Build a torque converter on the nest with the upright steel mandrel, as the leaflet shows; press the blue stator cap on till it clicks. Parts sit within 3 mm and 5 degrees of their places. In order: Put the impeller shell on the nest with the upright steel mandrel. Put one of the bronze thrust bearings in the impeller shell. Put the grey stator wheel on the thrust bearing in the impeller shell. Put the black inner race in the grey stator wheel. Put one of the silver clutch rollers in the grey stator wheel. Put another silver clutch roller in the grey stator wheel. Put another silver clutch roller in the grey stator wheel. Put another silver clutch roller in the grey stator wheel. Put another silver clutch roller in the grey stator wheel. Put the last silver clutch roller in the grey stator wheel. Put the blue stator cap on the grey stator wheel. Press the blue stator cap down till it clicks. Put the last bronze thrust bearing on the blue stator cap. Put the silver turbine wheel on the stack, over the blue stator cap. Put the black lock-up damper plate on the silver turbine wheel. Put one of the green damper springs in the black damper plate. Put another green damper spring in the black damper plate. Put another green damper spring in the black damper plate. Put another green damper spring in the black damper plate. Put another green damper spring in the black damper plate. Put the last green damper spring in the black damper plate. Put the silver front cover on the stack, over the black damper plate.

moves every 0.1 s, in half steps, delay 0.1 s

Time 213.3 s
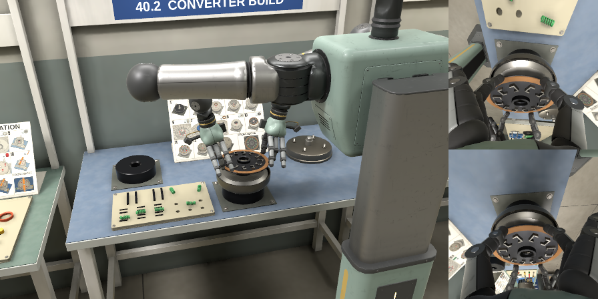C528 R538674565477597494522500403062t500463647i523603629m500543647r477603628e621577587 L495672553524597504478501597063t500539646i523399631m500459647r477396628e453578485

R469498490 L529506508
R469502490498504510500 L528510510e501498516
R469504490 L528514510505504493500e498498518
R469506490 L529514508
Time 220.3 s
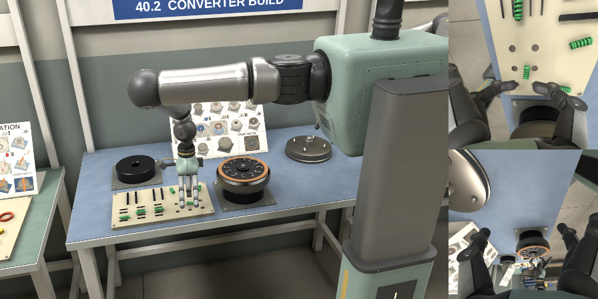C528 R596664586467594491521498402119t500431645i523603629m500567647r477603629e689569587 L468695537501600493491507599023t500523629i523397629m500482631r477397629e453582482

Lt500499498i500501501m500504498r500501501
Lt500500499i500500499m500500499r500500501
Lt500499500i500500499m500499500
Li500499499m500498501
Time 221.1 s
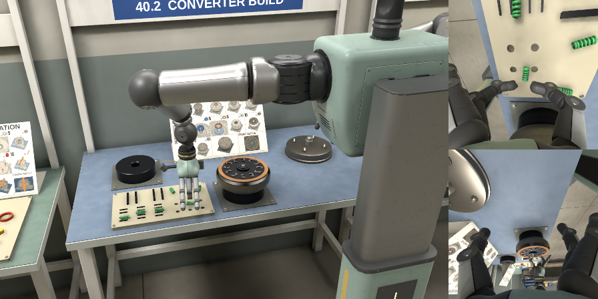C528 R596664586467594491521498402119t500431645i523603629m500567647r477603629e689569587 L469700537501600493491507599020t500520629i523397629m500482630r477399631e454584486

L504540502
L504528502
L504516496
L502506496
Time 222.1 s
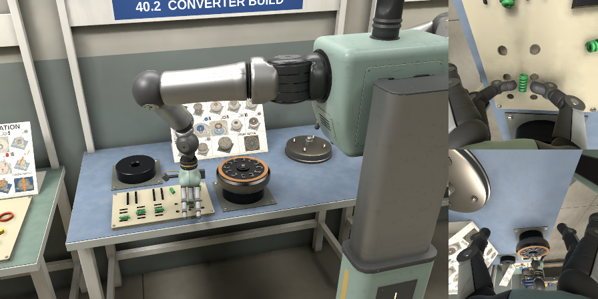C528 R596664586467594491521498402119t500431645i523603629m500567647r477603629e689569587 L469707538501600493491507599020t500520629i523397629m500482630r477399631e454585490

Lt500495500m500505500
Lm500505500
Lt500496500m500505500
Lt500497500m500505500
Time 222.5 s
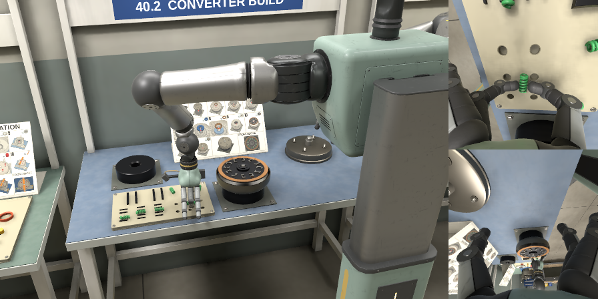C528 R596664586467594491521498402119t500431645i523603629m500567647r477603629e689569587 L469707538501600493491507599011t500516629i523397629m500487631r477400631e454585490

Lt500499500m500499500
Lt500500498i500501501m500503498r500498498
Lt500498497i500506505m500506496r500501501
Lt500497497m500509495r500504504
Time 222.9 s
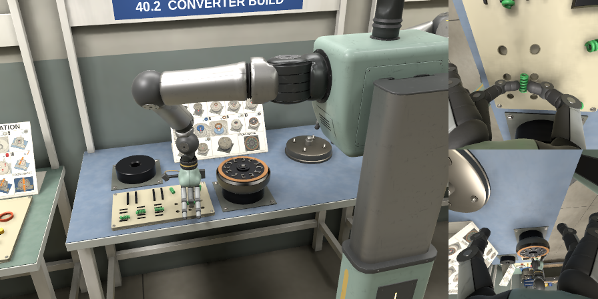C528 R596664586467594491521498402119t500431645i523603629m500567647r477603629e689569587 L469707538501600493491507599009t500515629i523398629m500488630r477400632e454585490

Li500506505m500507497r500507505
L501488499t500495498i500506505m500507497r500507505
L501472499500502500500i500506505r500507505
L501448499500510500500i500507505r500507504
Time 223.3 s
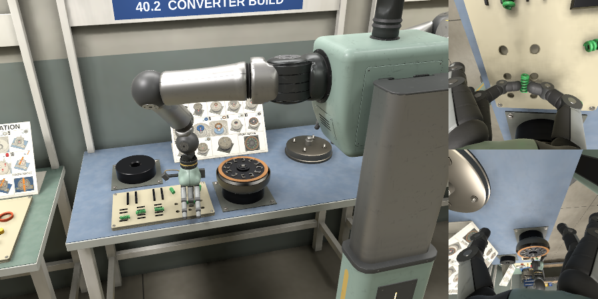C528 R596664586467594491521498402119t500431645i523603629m500567647r477603629e689569587 L469706538501600493491507599008t500515628i523405635m500490630r477407637e454585490

L504426499499518499500i500507504m500508496r500507504
L506410500497524500500i500505503r500506504
L508400503496528501500i500506504r500507504
L524406511496530501500i500507504r500505503
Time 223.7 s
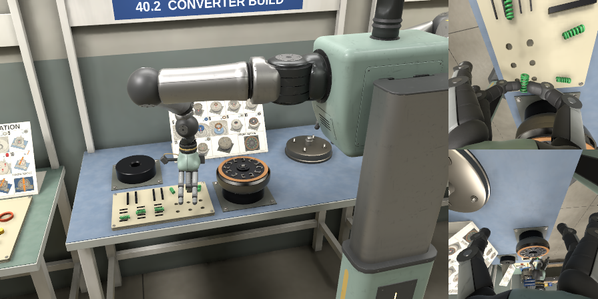C528 R596664586467594491521498402119t500431645i523603629m500567647r477603629e689569587 L470686538500600492509508599007t500515629i523413641m500489630r477416643e453580482

L543422523494532500500i500505503r500502501
Re499498501 L565444535494534500500i500502501r500501500e504478567
L583468543496532501500i500501500e510480591
L593486548496530501500e519476610
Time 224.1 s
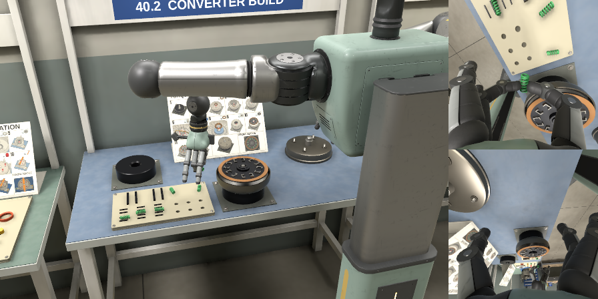C528 R596664586467594491521498402119t500431645i523603629m500567647r477603629e689569587 L483674545497599489533511594007t500515629i523418644m500489630r477419644e454576493

L596496548496528501500i500501500r500502501e530478619
L591498549497526503500i500503501r500503501e539468619
L591498546499526501500e549470615
L594498549499528501500e557480613
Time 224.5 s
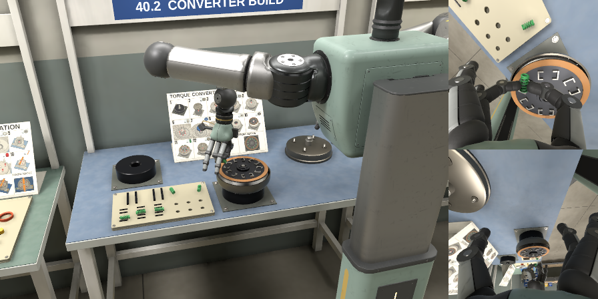C528 R596663587467594491521498402119t500431645i523603629m500567647r477603629e689569587 L503674556493599488551514585007t500515629i523421644m500489630r477422645e462570519

L593502545497528500500e566494605
L591500546497526500500e575482599
L583500543499524501500e580478590
L562508532499522501500
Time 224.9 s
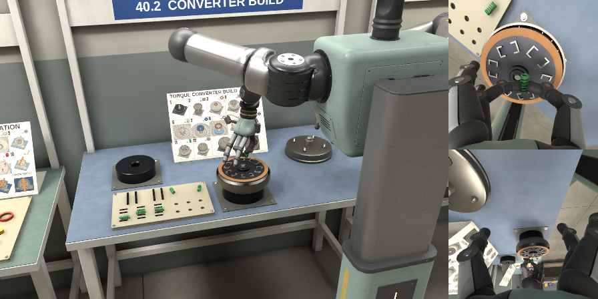C528 R596664587467594491521498402119t500431645i523603629m500567647r477603629e689569587 L520674565489599487565517574007t500515629i523421645m500489630r477423645e473567536

L536520516500516500500
L515518505500510500500
hold
L499500499
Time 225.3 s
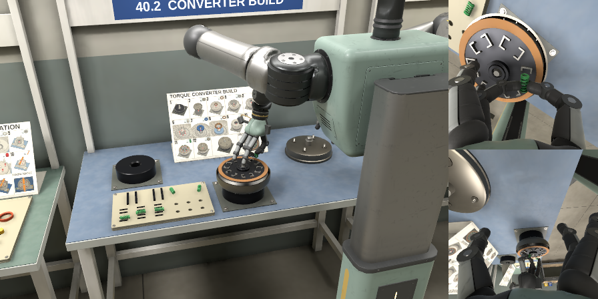C528 R596664586467594491521498402119t500431645i523603629m500567647r477603629e689569587 L527678569487598487573518566007t500515629i523421645m500489630r477423645e483568546

L500498497501500499500
R501498499
hold
hold
hold
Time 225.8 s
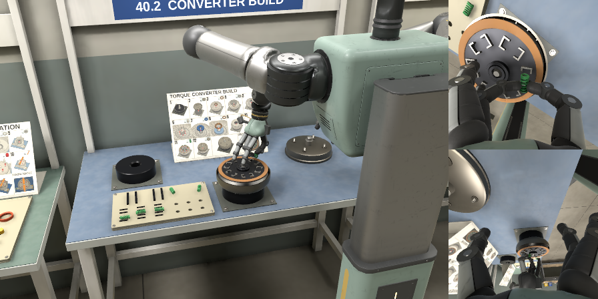C528 R596664587467594491521498402119t500431645i523603629m500567647r477603629e689569587 L527677569488599488573517566007t500515629i523421645m500489630r477423645e483568545

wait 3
L497500497
hold
hold
L500508497492498494500
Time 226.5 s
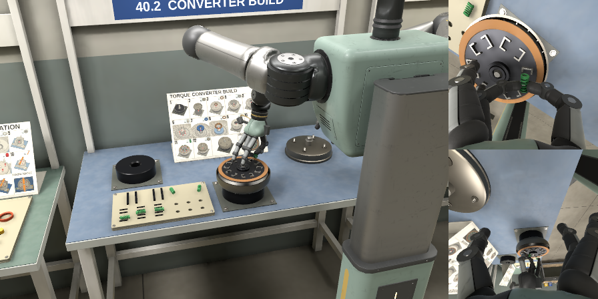C528 R596664587467594491521498402119t500431645i523603629m500567647r477603629e689569587 L526678568488599488573517566007t500515629i523421645m500489630r477423645e483568545

L502516493486498488500
L502516493486498488500
L500514494491500490500
L500510497495500494500
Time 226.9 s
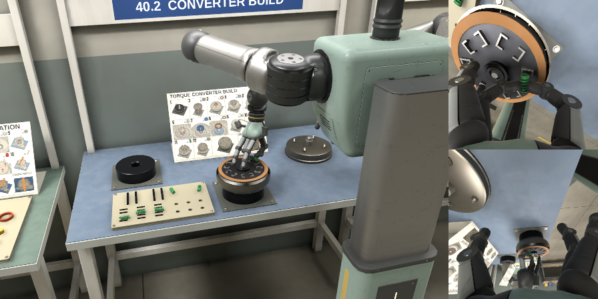C528 R596664587467594491521498402119t500431645i523603629m500567647r477603629e689569587 L527681568495598479573517566007t500515629i523421645m500489630r477423645e482570545

L499506499
hold
L500502500501500501500
L500504500508500506500
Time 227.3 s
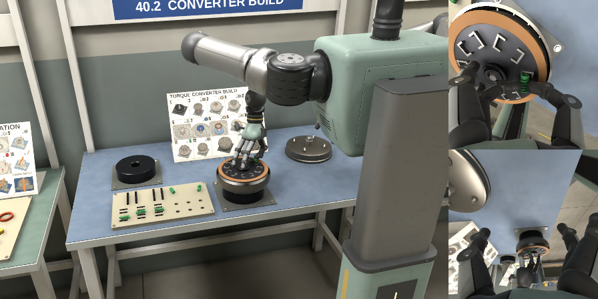C528 R596664586467594491521498402119t500431645i523603629m500567647r477603629e689569587 L527682568497598478573517566007t500515629i523421645m500489630r477423645e481572545

L500506497512502510500
L502506496514502512500
L502504496511502512500
L502502496507500507500
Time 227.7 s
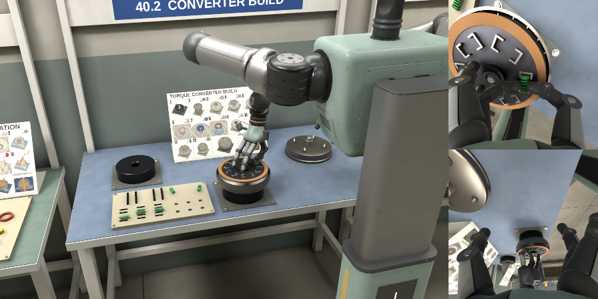C528 R596664587467594491521498402119t500431645i523603629m500567647r477603629e689569587 L527684568488598487573517566007t500515629i523421645m500490630r477423645e483572546

hold
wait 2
Lt500498499m500504498
L500498497t500499500m500501500
L499496496t500501500m500499500
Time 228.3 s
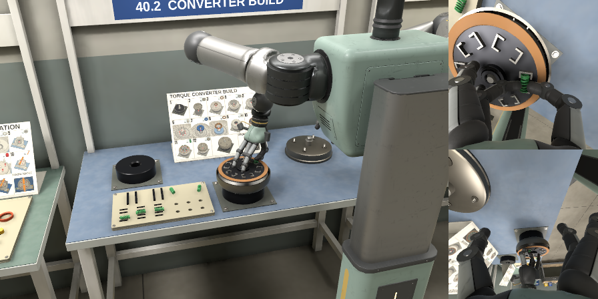C528 R596664587467594491521498402119t500431645i523603629m500567647r477603629e689569587 L527684568487598488572517567008t500515629i523421645m500490630r477423645e483572547

L500494497t500501500
L500482497500496500500t500501500m500498500
L496468496501492499500t500502500m500498500
L472464485501484499500t500505500i500498499m500494500r500498499
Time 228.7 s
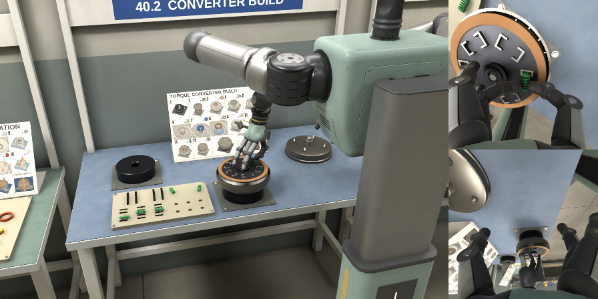C528 R596664587467594491521498402119t500431645i523603629m500567647r477603629e689569587 L527681568488598488571517568010t500516629i523421645m500488630r477423645e483571546

L443468473501478499500t500504500i500488494m500494500r500488494
L421482461503476497500t500502500i500483490r500483491e439488428
L408496456503476497500i500484490r500484490
L406502453501476499500i500488491r500488491
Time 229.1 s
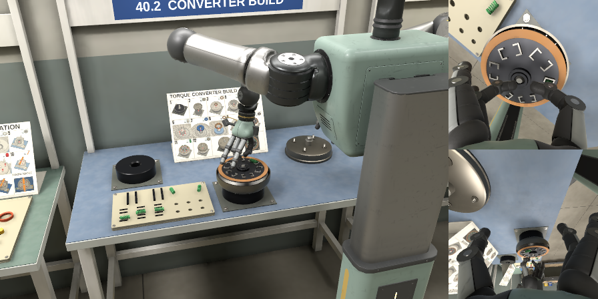C528 R596663586467594491521498402119t500431645i523603629m500567647r477603629e689569587 L511676561492599488558515580019t500520629i523406636m500482631r477407637e469567529

L404504452501476499500i500492493r500491493
L406504453503476500500r500493495
L406504453503476500500i500497497r500496497
L409502454503476500500e473510411
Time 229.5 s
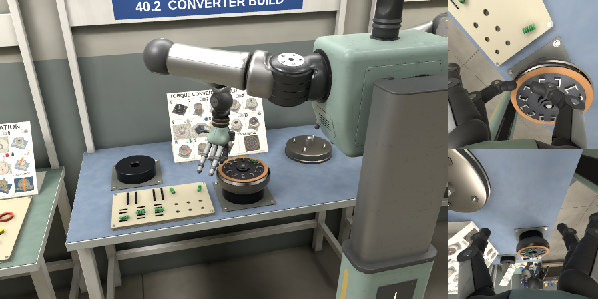C528 R596664586467594491521498402119t500431645i523603629m500567647r477603629e689569587 L492677552495599488544513589020t500520629i523399630m500482631r477398630e459570512

L409502454500476500500
L410502455503476500500
L410504455503476500500i500499500
L409504454501476501500
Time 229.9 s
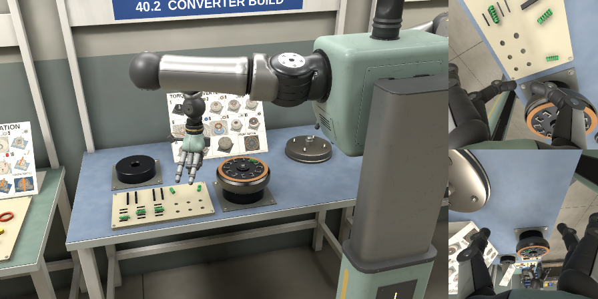C528 R596664586467594491521498402119t500431645i523603629m500567647r477603629e689569587 L472678542498599490527511596020t500520629i523398629m500482631r477398630e454573490

L407504455501476501500
L410508455503474500500
L414518457503474500500
L428542463503472503500
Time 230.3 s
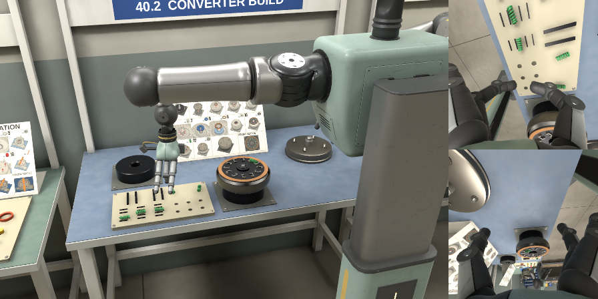C528 R596664586467594491521498402119t500431645i523603629m500567647r477603629e689569587 L451680533501600491508509599020t500520629i523397629m500482631r477398630e453578475

L449560474503472503500
L471562483503478503500
L488550492503484503500e501508516
L500526497501492501500e501508510
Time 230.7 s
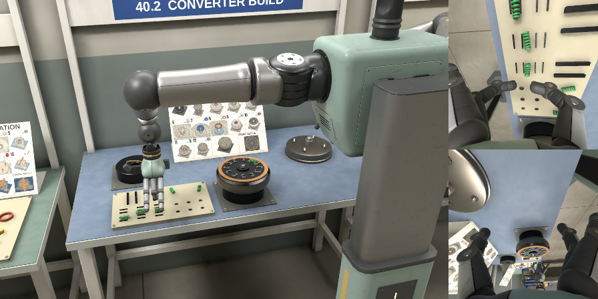C528 R596664587467594491521498402119t500431645i523603629m500567647r477603629e689569587 L441694528501600493489507599020t500520629i523397629m500482631r477398630e454580474

hold
hold
hold
hold
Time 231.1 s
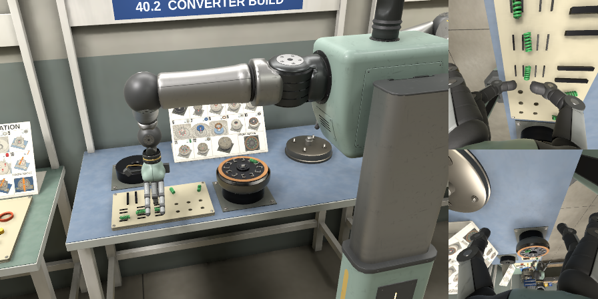C528 R596663586467594491521498402119t500431645i523603629m500567647r477603629e689569587 L441695528501600493488507599020t500520629i523397629m500482631r477398630e454581474

hold
L503498500
hold
L503496500
hold
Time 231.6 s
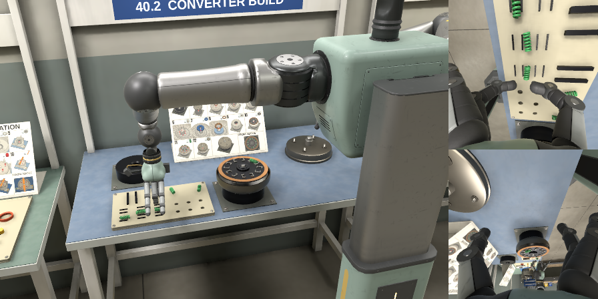C528 R596664586467594491521498402119t500431645i523603629m500567647r477603629e689570587 L441695528501600493488507599020t500520629i523397629m500482631r477398630e453581474

hold
L503498497
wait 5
L506518503
L508540506
